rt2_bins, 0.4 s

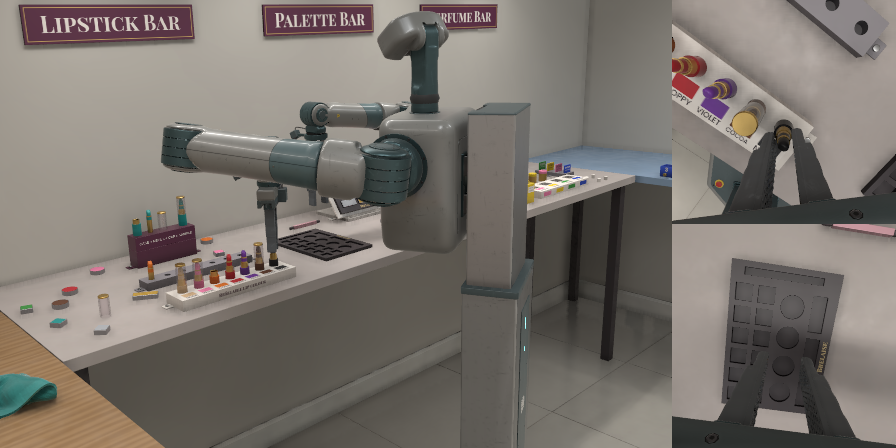R 484 -347 138, -1 0 -100, -43 -90 0, 36. L 487 -48 81, 0 1 -100, 34 -94 -1, 19. Base. Camera -384 1532 622, 38 -89 -26, -92 -39 -3

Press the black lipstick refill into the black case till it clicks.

0 128 128 128 128 128 128 183 128 128 129 128 128 128 217 128 128 128
